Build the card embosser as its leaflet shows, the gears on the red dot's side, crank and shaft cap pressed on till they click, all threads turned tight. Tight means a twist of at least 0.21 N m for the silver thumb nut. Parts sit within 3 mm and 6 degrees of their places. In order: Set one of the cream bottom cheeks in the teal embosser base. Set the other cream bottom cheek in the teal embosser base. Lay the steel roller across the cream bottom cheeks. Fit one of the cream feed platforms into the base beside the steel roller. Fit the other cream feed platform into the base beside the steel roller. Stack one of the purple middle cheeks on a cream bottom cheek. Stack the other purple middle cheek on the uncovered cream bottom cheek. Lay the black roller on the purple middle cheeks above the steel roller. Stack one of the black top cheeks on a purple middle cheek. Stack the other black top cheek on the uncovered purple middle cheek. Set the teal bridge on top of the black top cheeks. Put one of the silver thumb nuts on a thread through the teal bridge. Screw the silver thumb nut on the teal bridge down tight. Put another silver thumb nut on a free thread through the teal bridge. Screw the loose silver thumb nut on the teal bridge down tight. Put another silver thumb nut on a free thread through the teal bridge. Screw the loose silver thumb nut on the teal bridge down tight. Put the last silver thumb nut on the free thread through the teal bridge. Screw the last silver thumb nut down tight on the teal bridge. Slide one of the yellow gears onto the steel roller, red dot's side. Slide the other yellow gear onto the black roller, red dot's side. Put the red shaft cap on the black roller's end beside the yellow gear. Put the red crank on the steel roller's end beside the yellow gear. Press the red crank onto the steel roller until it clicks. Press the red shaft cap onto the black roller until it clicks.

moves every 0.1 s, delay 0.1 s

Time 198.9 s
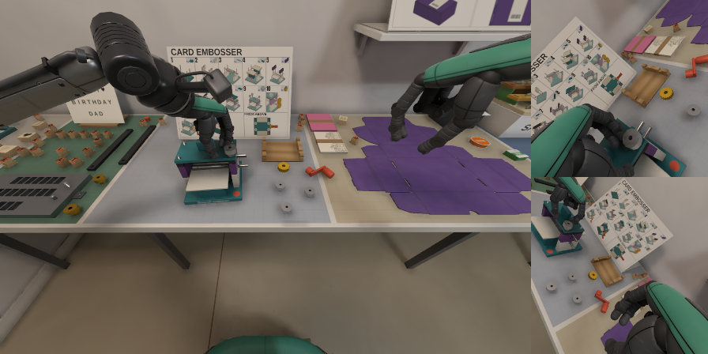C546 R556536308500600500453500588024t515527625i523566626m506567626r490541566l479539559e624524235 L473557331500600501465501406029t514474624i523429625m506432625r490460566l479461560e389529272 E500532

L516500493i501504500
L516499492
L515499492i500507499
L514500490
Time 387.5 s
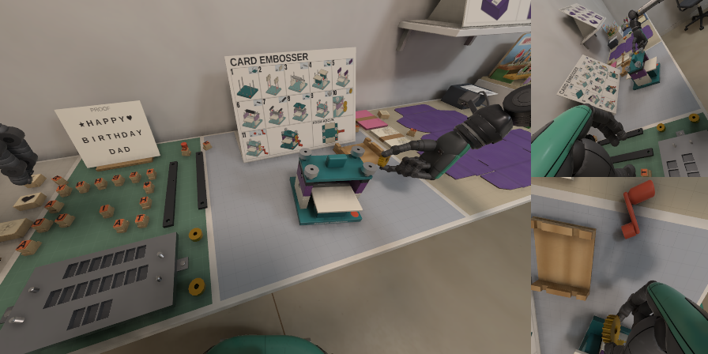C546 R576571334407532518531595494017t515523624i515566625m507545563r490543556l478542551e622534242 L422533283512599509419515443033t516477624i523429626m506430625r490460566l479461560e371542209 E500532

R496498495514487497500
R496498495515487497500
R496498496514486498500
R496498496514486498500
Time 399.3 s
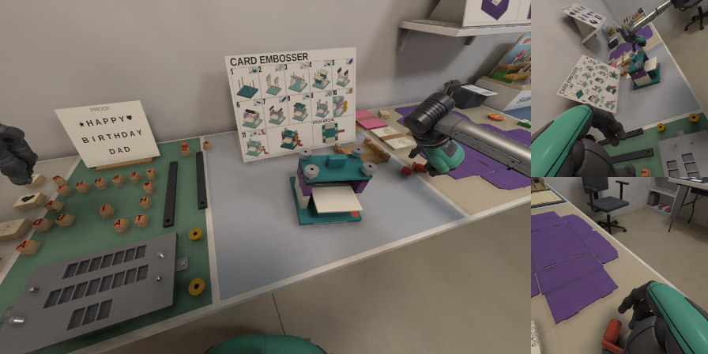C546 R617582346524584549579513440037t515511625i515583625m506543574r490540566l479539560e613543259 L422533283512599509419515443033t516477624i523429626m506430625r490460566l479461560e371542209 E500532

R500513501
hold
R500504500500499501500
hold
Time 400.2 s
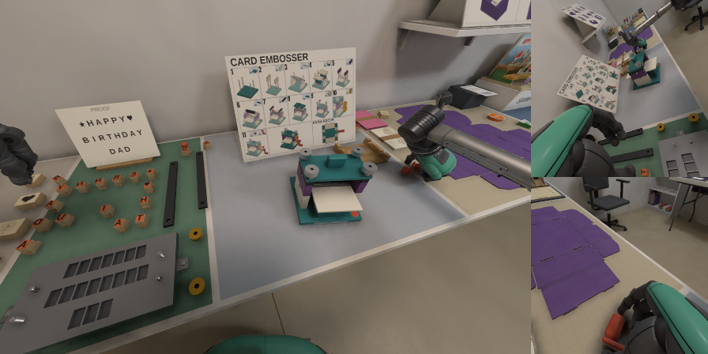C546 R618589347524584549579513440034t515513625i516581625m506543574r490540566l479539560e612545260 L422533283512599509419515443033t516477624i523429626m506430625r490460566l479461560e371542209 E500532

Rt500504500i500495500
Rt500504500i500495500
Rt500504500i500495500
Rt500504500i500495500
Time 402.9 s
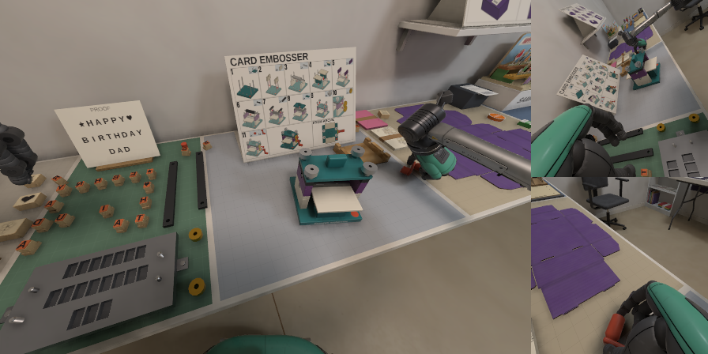C546 R618588347524584549578513439024t515520625i515574625m506545563r490542556l478542551e612545260 L422533283512599509419515443033t516477624i523429626m506430625r490460566l479461560e371542209 E500532

R500489500
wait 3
Li500499500
Lt499508502i499490502m499509494
Lt499520502i496477502m499522478
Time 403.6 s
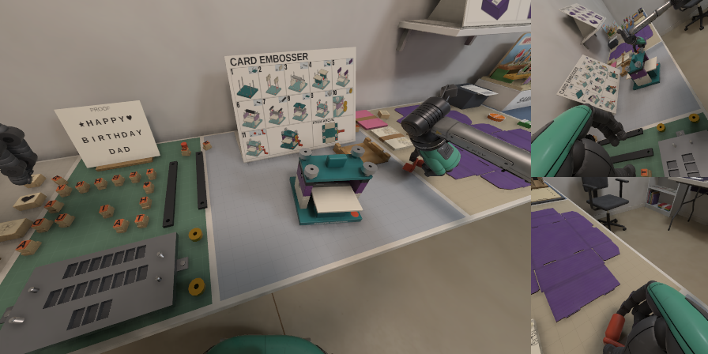C546 R618585348524584549578513439024t515520625i515574625m506545563r490542556l478542551e612544260 L422533283512599509419515443033t516477624i523429626m506430625r490460566l479461560e371542209 E500532

Lt500530499i494471498m500526459
Lt501527497i494476496m500517461
Li497488496m500505476
Lt500507498i497493497m501501490
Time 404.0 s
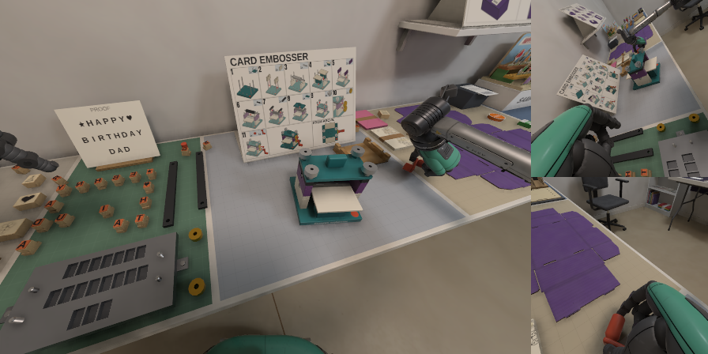C546 R618585348524584549578513439024t515520625i515574625m506545563r490542556l478542551e612544260 L422532283512599509419515443061t515505625i518402626m505457587r490460566l479461560e371542209 E500532

Lm500500495
Lm501499496
hold
hold
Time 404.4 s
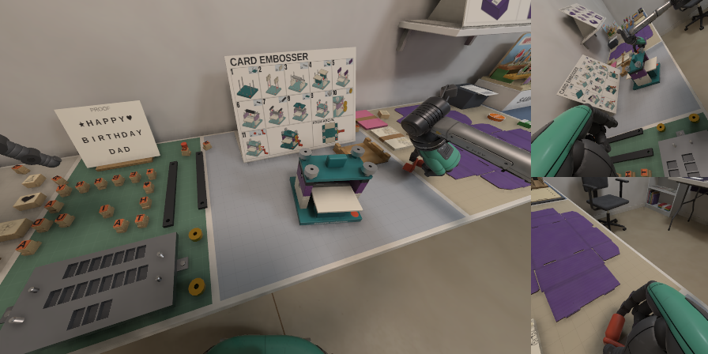C546 R618585348524584549578513439024t515520625i515574625m506545563r490542556l478542551e612544260 L422533283512599509419515443069t515512623i515399625m506457576r490460566l479461560e371542209 E500532

R499486499500497499500 L501503508500494500500t500494501i500501500
R498473498499494498500 L501507517499488499500t500488501i500506500
R496470496498488497500t502510498r500501499 L502509521499485498500t500484501i500510500
R494477494497484496500t502509499 L502509522499484498500t500486500
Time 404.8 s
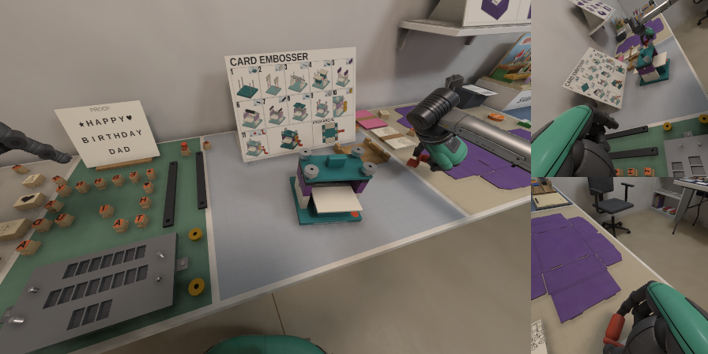C546 R617580347523584550581512442024t515520625i515574625m506545563r490542556l478542551e613542259 L423534287512599509424515437062t515506624i515402626m507456574r490460566l479461560e370541209 E500532

R493481494497481495500 L502509523500484499500t500487500i500509499
R492484494497481495500 L502510523500484499500t500486500i500511500
R490485493497481496500 L501510523500484499500t500486500i500512500
R489485492497481496500 L501510523499484499500t500489500i500512500
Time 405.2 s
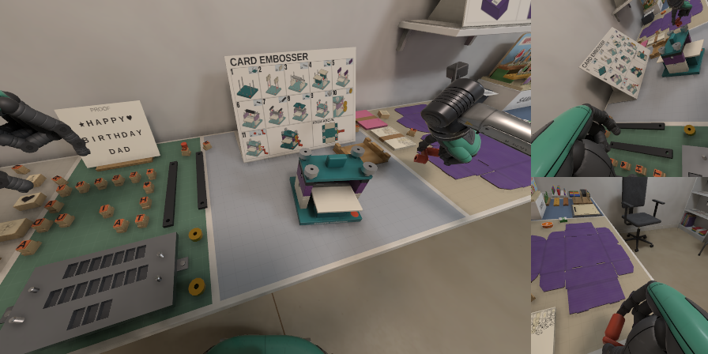C546 R613571345515585550594503467024t516521625i515574625m506545563r490543556l478542551e617538253 L424539297512599510443516420035t515486624i515417625m507456574r490460566l479461560e370538210 E500532

R488485491497481495500t500508498 L502510523499484499500t499500500i500504500
R487487491497481495500 L502510523500483499500t500494499i500508499m500500499r500500499l500500499
R487488490496481495500 L502510523500483499500t500501500i500502500m500501500r500500501l501500500
R486488490496481496500 L502510523500484499500t500497500i500504500
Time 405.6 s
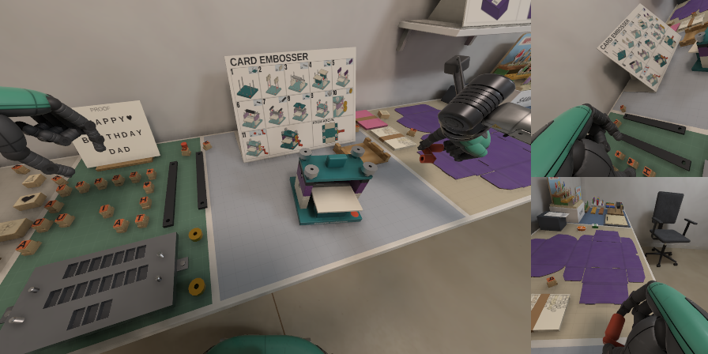C546 R608565341506587549600496494024t516521624i515574625m506545563r490543556l478542551e621535246 L424543307511599512463515408022t515479624i515427625m507456574r490460565l479461559e369535214 E500532

R485489490497481496500 L502510523500484499500t501495499i501506499r500500501
R484489489497481496500 L502510523500484498500t501482496i502519495m500500497r500500497l500500498
R484489489497481495500 L503510523499484498500t500499500i500501500m500499500r500500499l499500500
R484489489496481495500 L503511523499484499500t501491498i501508498m500499499r500500498l500500499
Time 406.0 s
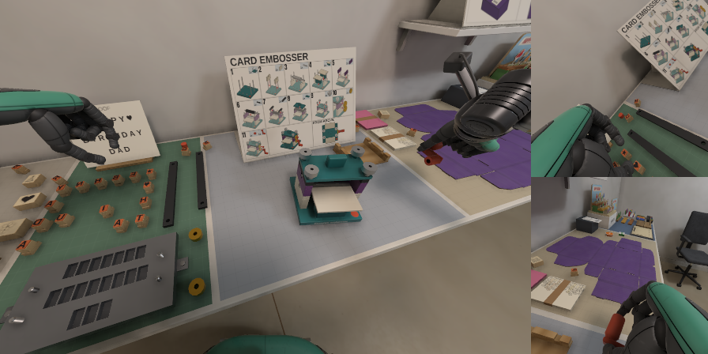C546 R601561337499589545597490521024t516520624i515574625m506545563r490543556l478542551e623533239 L425547317511598513485515402006t516469622i517439623m507457573r490460565l479461559e368531220 E500532

R484490489496480495500 L502511523500483499500t499509503i498490503m500500502r500500501l500500501
R484490489497480496500 L502510523500483499500t500506502r500500501
R483490489497481496500 L503510523499484499500t499508502
R483490488497481496500 L503510524499484499500i500497500
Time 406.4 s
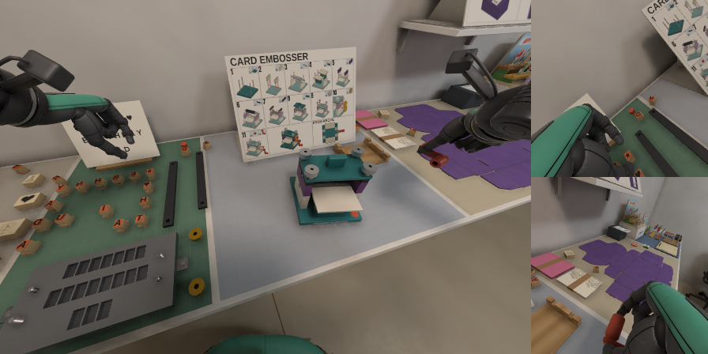C546 R594557332493592540586485548024t516520624i515574625m506545563r490543556l478542551e625530233 L426551327510598514509514401016t515475625i515431625m507457574r490460566l479461559e369527230 E500532

R483490489496481496500 L503511523499484499500e506488529
R483490489496481496500t499509498i501490498 L503511523500484499500e507487529
R483489489497481495500t499508499i501491499 L503510523500484499500e509488529
R483491488497481495500 L503511523499484499500e511490531
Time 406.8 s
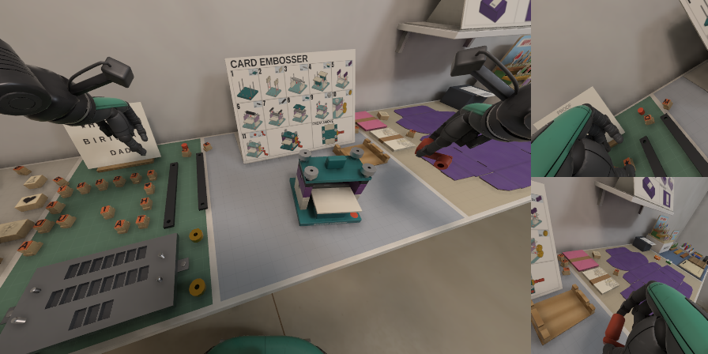C546 R587554327489594532569484570024t515520624i515573625m506545563r490543556l478542551e625528227 L428557337508599515531512406019t515477625i515430625m507457575r490460566l479461559e372523243 E500532

R483490489497481496500t501508499 L503510524499484499500
R483489489496481496500 L503510523500483499500
R483489489496481496500 L503511523500483499500
R483489489497480496500 L502512523499484499500
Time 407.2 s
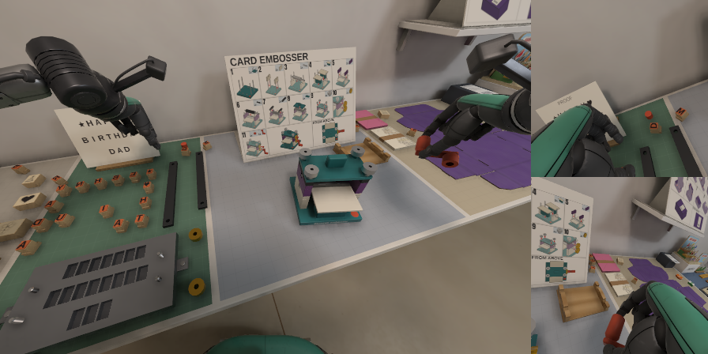C546 R579549322488596525546483587024t515520624i515573626m506545563r490543556l478542551e626527223 L429561346507599516553510416019t515477625i515430625m507457575r490460566l479461559e378518255 E500532

R483490490497481496500 L502512523499484498500
R483490490496481495500t501510499i501491498 L502512523499484499500
R483489490496481495500t501509499i501492498 L501511523499484499500e521495525
R484489490497481496500 L500511523499484499500
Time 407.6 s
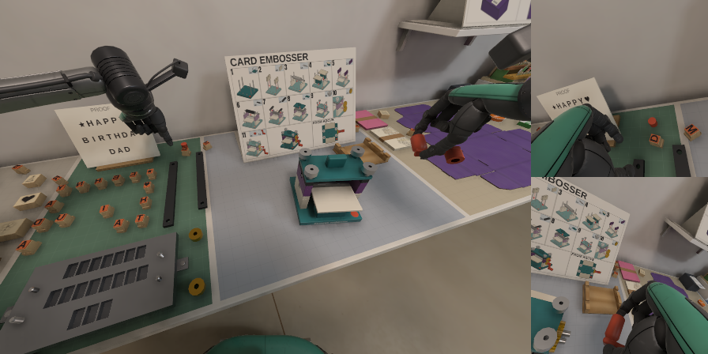C546 R572545318489598516520486597024t515520624i515573626m506545563r490543556l478542551e626526223 L430566356505599515571507430019t515477625i515430625m507457575r490460566l479461559e386517267 E500532

R484489490497481496500 L499511523500484499500
R484489489496481496500 L499512523500484499500
R483490489496481496500 L497512523499484499500
R483490490497480496500 L497512523499484499500
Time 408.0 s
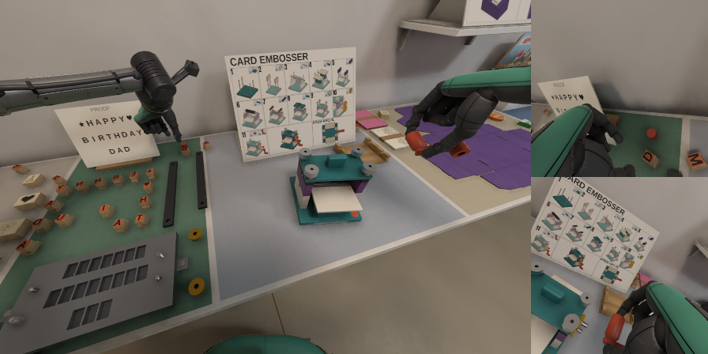C546 R566541313492599509492491599024t515520625i515573625m506545563r490543556l478542551e625526226 L429570366504599515585505448019t515477625i515430625m507457575r490460566l479461559e395517277 E500532

R483490490497480495500 L496512522499484499500
R484489490496481495500 L495513522500485499500
R484490490496482496500e498497518 L494512520500486499500
R486492491497484497500 L494510518500487499500
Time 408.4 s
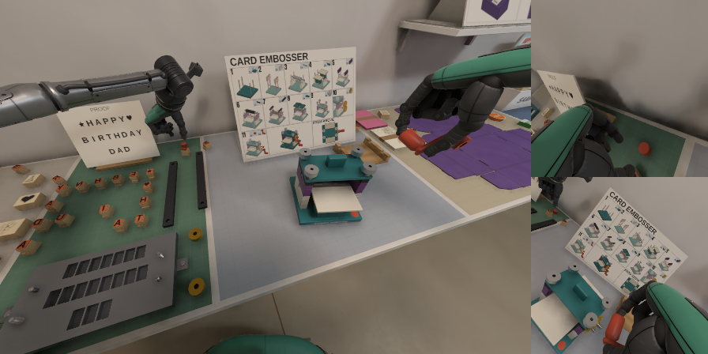C546 R559537309497600502464497593024t515520625i515573625m506545563r490543556l478542551e625526232 L427576376502599514595502468019t515477625i515430625m507457575r490460566l479461559e407521285 E500532

R491495494498490498500 L496506510500492500500
hold
L499499500
R500499499
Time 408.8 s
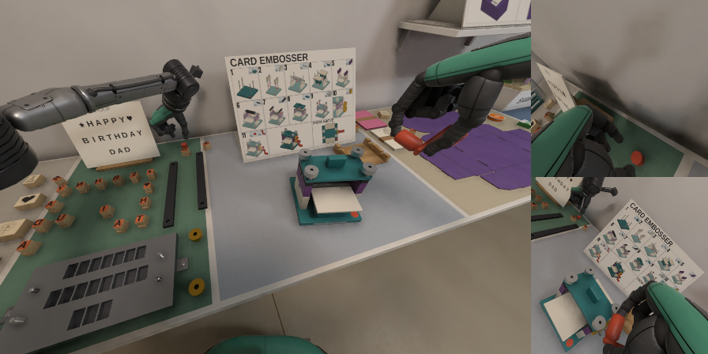C546 R556535307500600499453500588024t515520625i515573625m506545563r490543556l478542551e624526236 L426579379502599514597502478019t515477625i515430625m507457575r490460566l479461559e415524289 E500532

hold
hold
L501509502
L502518504
L502524503
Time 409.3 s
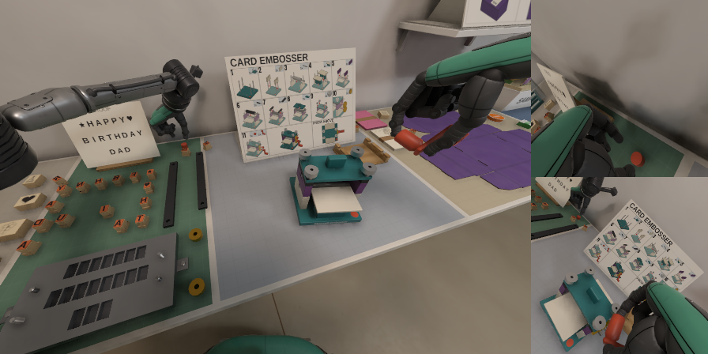C546 R556535307500600499453500588024t515520625i515573625m506545563r490543556l478542551e624526236 L426579380502599514597502477019t515477625i515430625m507457575r490460566l479461559e415524289 E500532

L501521502
L500517501
L500512500
L500507499
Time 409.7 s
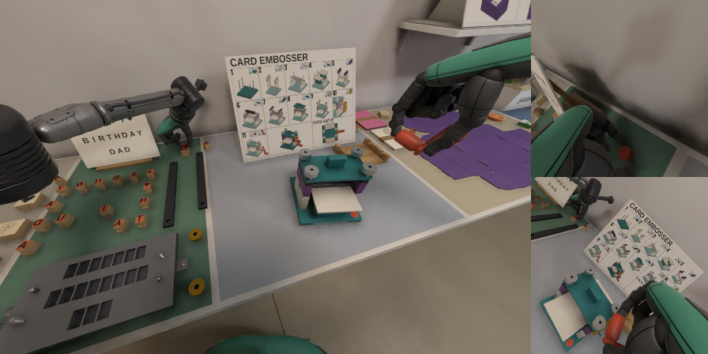C546 R556535307500600499453500588024t515520625i515573625m506545563r490543556l478542551e624526236 L427588381501599514597502477019t515477625i515430625m507457575r490460566l479461559e417529290 E500532

hold
hold
hold
L499502500t500495500i500504500
L500501500e502496501
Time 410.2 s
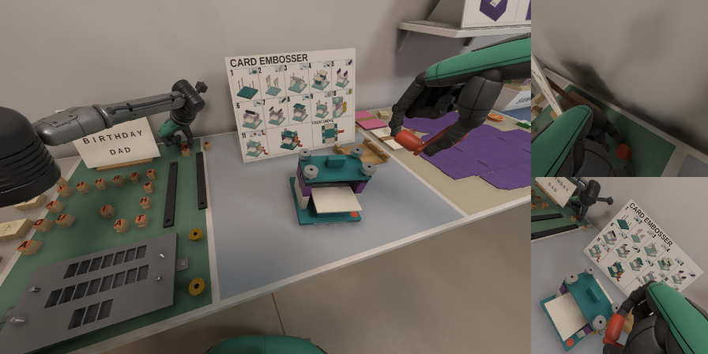C546 R556535307499600500453500588024t515520625i515573625m506545563r490543556l478542551e624526237 L427589381502599514597501477018t515476624i515430625m507457575r490460566l479461559e417529291 E500532

L499500500t500494500i500504500
Lt500494500i500504500
Lt500494499i500504500
Lt500494499i500504500
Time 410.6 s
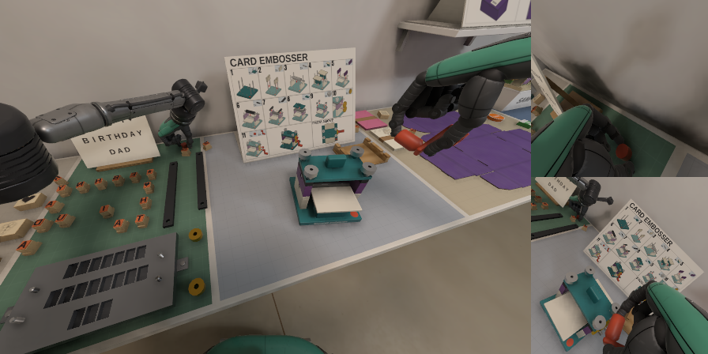C546 R556535307499600499453500588024t515520625i515573625m506545563r490543556l478542551e624526236 L427589381502599514597501477012t515473625i515434625m507457575r490460566l479461559e417528290 E500532

Lt500494499i500505500
L500500500i500505500
Lt500498499i500502499
Lt500492498i501508497m500500498r500500499l500500499
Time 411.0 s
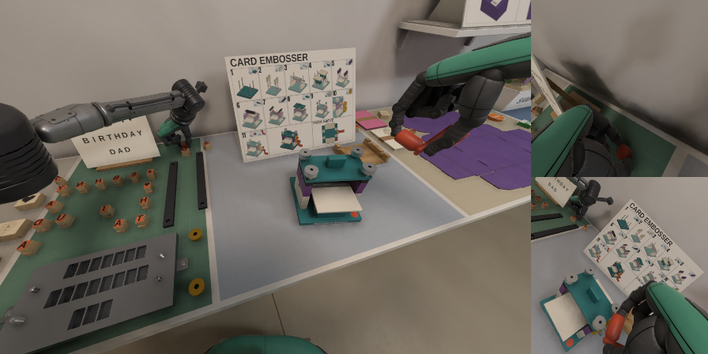C546 R556535307499600499453500588024t515520625i515573625m506545563r490543556l478542551e624526236 L427589381502599514597502477006t515469624i515438626m507457575r490460566l479461559e417528290 E500532

Lt501486496i502514495m500500497r500500497l501500497
Lt502483495i503516495
L500498500m500500497r500500497
L500486500t502483494m500500497r500500497l500500498
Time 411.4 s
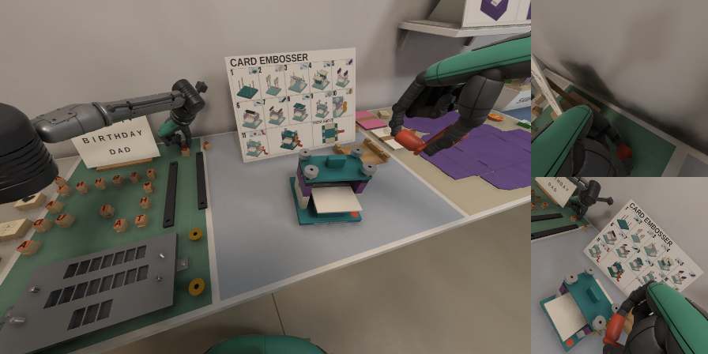C546 R556535307499600499453500588024t515520625i515573625m506545563r490543556l478542551e624526236 L427589381502599514597502477005t515468624i516440625m507457572r490460563l479461557e418528290 E500532

L501471498m500500497l500500498
L504459490i502516494m500500497r500500497l500500498
R500499499 L507456480m500500497r500500497l501499498
L504457470
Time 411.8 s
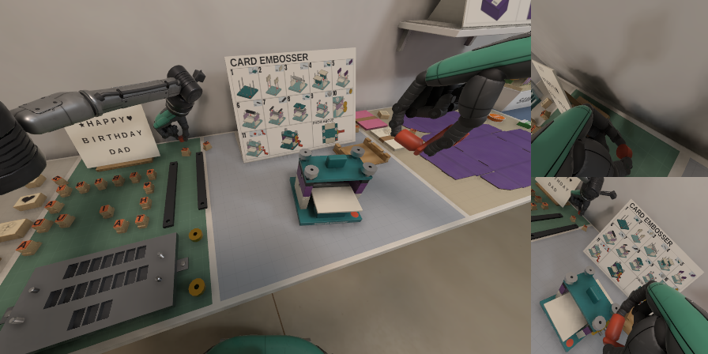C546 R556535307499600499453500588024t515520625i515573625m506545563r490543556l478542551e624526236 L427579379501599514597502477004t515467624i516439625m507456569r490460560l479461555e415524289 E500532

R500499500501500499500 L500463465m500500497r500499498l500499498e472477482
L495472468e474483482
L494480476m500500497r500499498l500499498e481490486
L496489487
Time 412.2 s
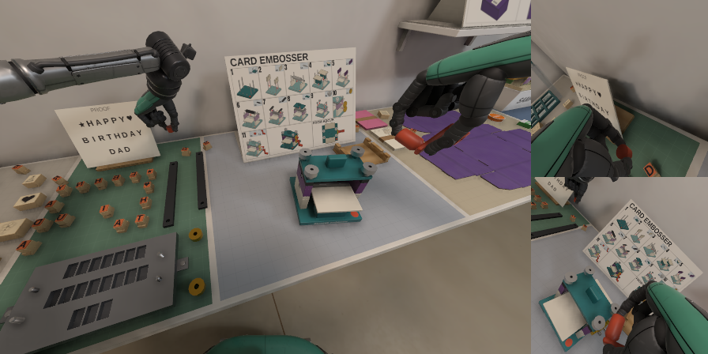C546 R556535307500600500453500588024t515520625i515573625m506545563r490543556l478542551e624526237 L428565368501599515597502477004t515467624i516439625m507456566r491460558l479460553e404515283 E500532

L499495495
R500500500 Lt502484495m500499499r499498499l500499499
hold
hold
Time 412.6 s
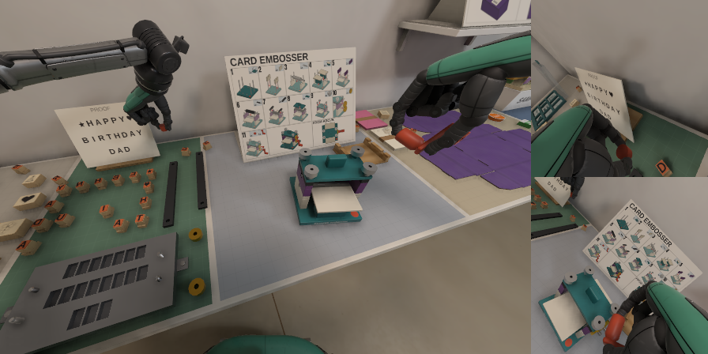C546 R556535307500600500453500588024t515520625i515573625m506545563r490543556l478542551e624526237 L427561363501599514597502478005t515467624i516439625m507456563r490458556l479458551e402514281 E500532

hold
R499499499
hold
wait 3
B498496502
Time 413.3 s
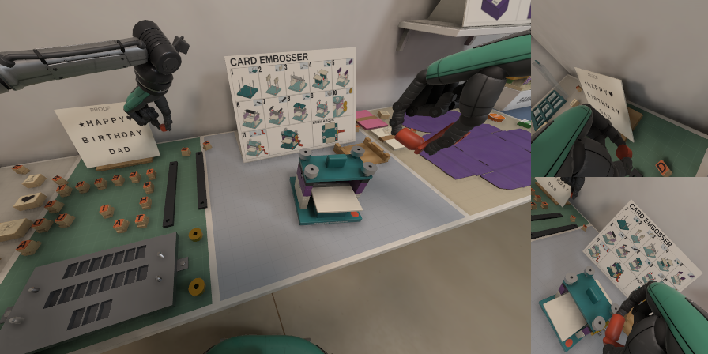C546 R555535307500600500453500588024t515520625i515573625m506545563r490543556l478542551e624526237 L427561363501599514597502478005t515467624i516439625m507455563r490457556l478458551e402514281 E500532

B496492505
B494487508
B493482510
B492478513
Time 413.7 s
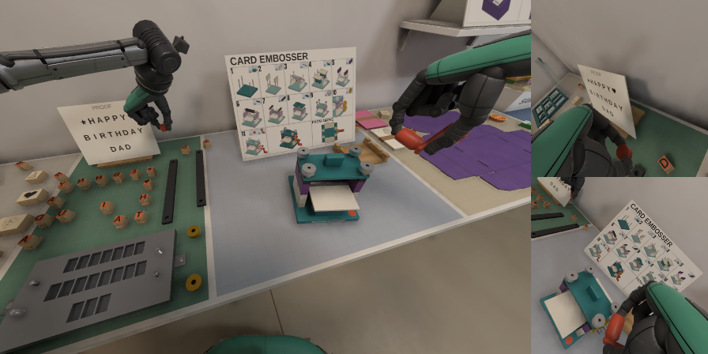C546 R556535307500600500453500588024t515520625i515573625m506545563r490543556l478542551e623526237 L427561363502599514597502478005t515467624i516439625m507455563r490457556l478458551e401514281 E500532

B490474516
L500500500 B488470518
B486466520
B485463522
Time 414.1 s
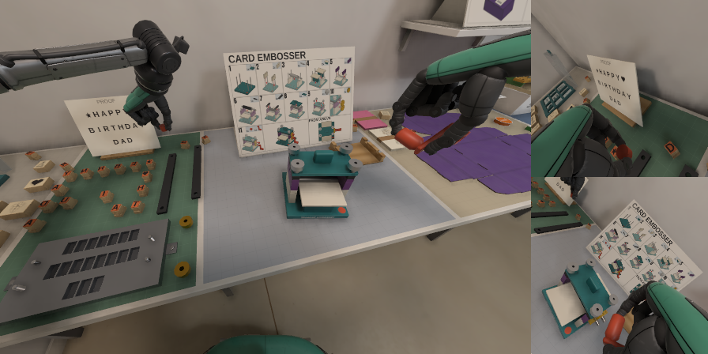C546 R556535307501600500453500588024t515520625i515573625m506545563r490543556l478542551e623526236 L427561363502599514597502478005t515467624i516439625m507455563r490457556l478458551e401514282 E500532

B484459524
B483456525
B482453527
B481451529
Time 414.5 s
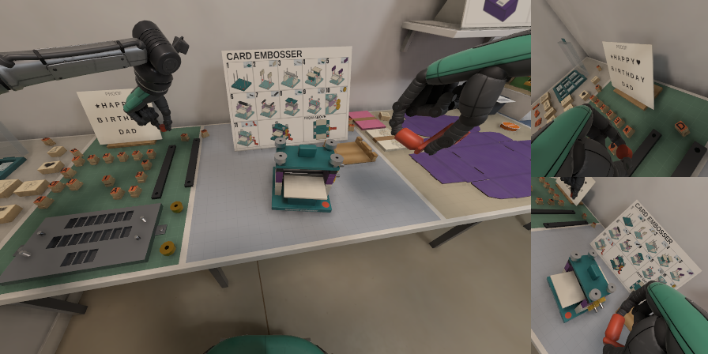C546 R556535307500600500453500588024t515520625i515573625m506545563r490543556l478542551e622526237 L427561363502599514597502478005t515467624i516439625m507455563r490457556l478458551e400514282 E500532

B480448531
B479447531
B479445532
B479444533
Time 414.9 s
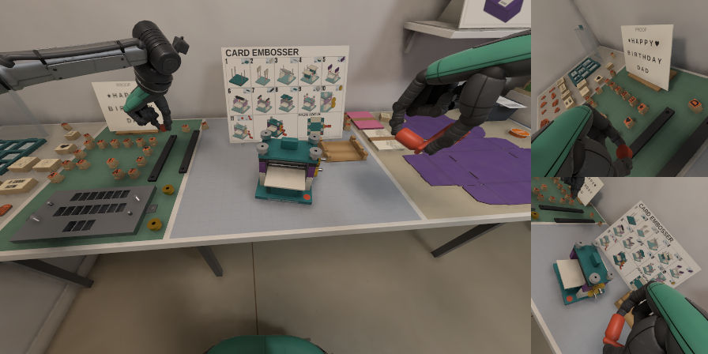C546 R555535307500600500453500588024t515520625i515573625m506545563r490543556l478542551e621526237 L427561363502599514597502478005t515467624i516439625m507455563r490457556l478458551e400514283 E500532

B478443534
B478442534
B478442534
B478443533
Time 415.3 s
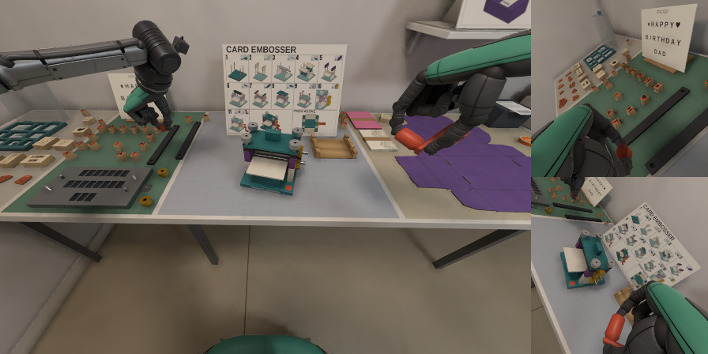C546 R556535307500600500453500588024t515520625i515573625m506545563r490543556l478542551e624526237 L427561363502599514597502477005t515467624i516439625m507455563r490457556l478458551e402514281 E500532

B478444533
B479445532
B480446532
B480448531
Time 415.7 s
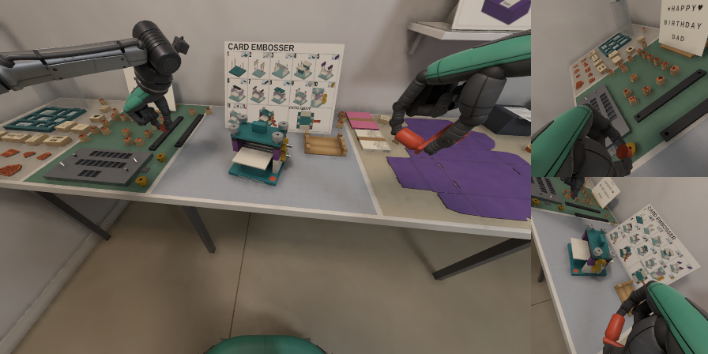C546 R555535307500600500453500588024t515520625i515573625m506545563r490543556l478542551e621526237 L427561363502599514597502478005t515467624i516439625m507455563r490457556l478458551e400514283 E500532

B481450530
B481452528
B482455526
B483458524
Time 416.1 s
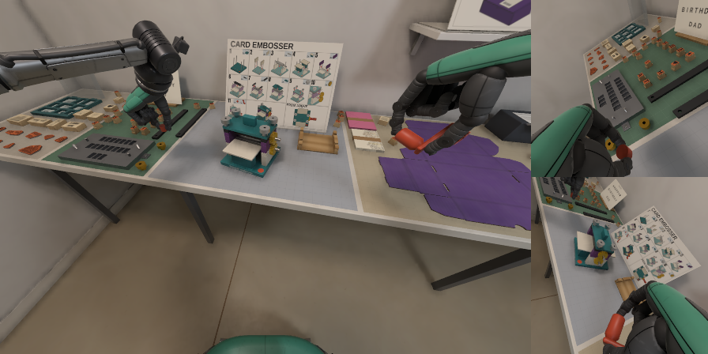C546 R555535307500600500453500588024t515520625i515573625m506545563r490543556l478542551e622526237 L427561363501599514597502478005t515467624i516439625m507455563r490457556l478458551e400514283 E500532

B485461522
B486465521
B488469519
B489473516
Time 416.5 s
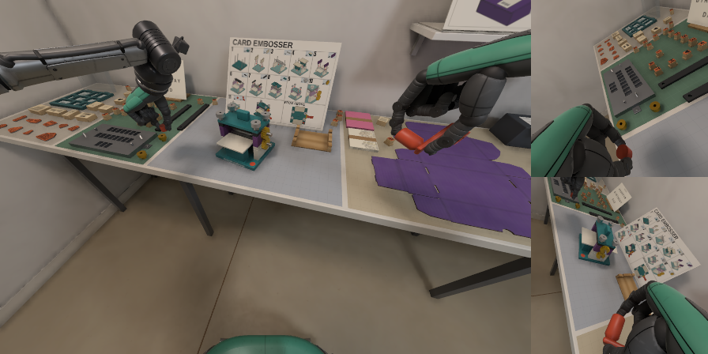C546 R555535307500600500453500588024t515520625i515573625m506545563r490543556l478542551e622526237 L426561363501599514597502477005t515467624i516439625m507455563r490457556l478458551e400514282 E500532

B491477513
B492481511
B494486509
B496490506
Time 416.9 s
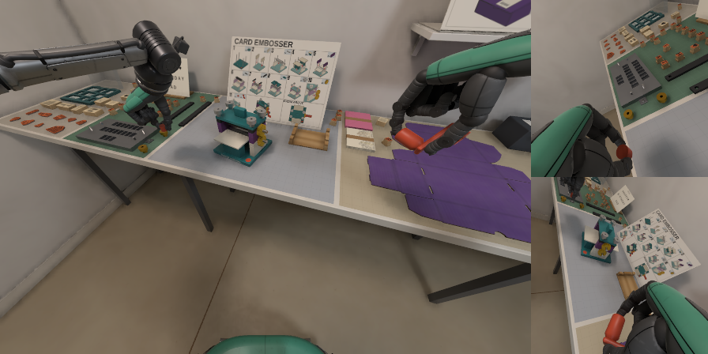C546 R555535307500600500453500588024t515520625i515573625m506545563r490543556l478542551e623526237 L426561363501599514597502478005t515467624i516439625m507455563r490457556l478458551e401514281 E500532

B498495503
Lt503484495
hold
hold
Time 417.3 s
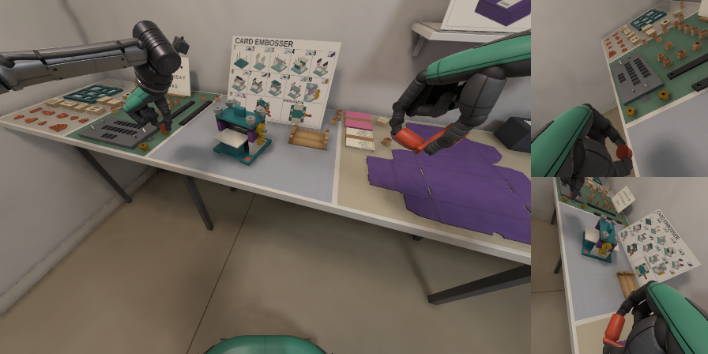C546 R555535307500600500453500588024t515520625i515573625m506545563r490543556l478542551e624526237 L427561363501599514597502478005t516467624i516439625m507455563r490457556l478458551e402514281 E500532

hold
hold
R502500501 L507501498498505505500
R503500502500501500500 L514503496495510510500
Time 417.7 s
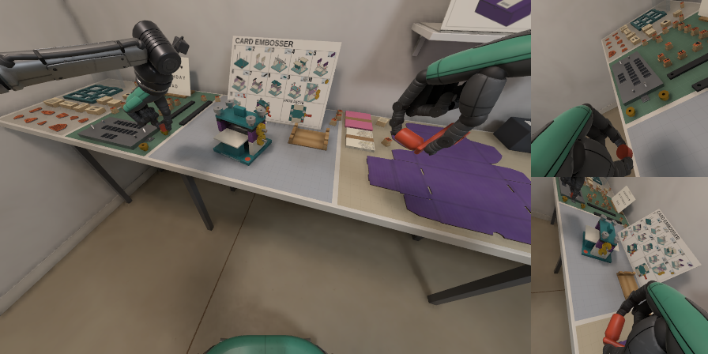C546 R556535307500600500453500588024t515520625i515573625m506545563r490543556l478542551e624526237 L427561363501599514597502477005t516467624i516439625m507455563r490457556l478458551e402514281 E500532

R504501502 L518504495494512513500
R505501502500502500500 L518505495493513513500
R505500503 L518505495493513513500
R505500503500502500500 L517504495493513512500
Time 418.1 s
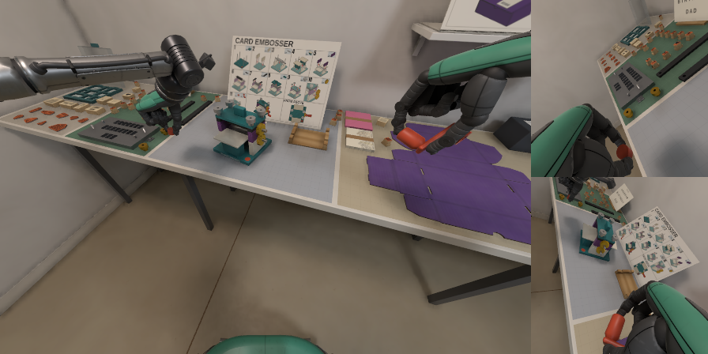C546 R557535308500600500455500589024t515520625i515573625m506545563r490543556l478542551e624526236 L433563361485599506590516459005t516467624i516439625m507455563r490457556l478458551e406513283 E500532

R506501503500502500500 L517503494493514512500
R507501504500502500500 L517503494493514512500
R507500504500502500500 L518503494493514512500e512494504
R507501504500502500500 L518503494493514511500e512494504
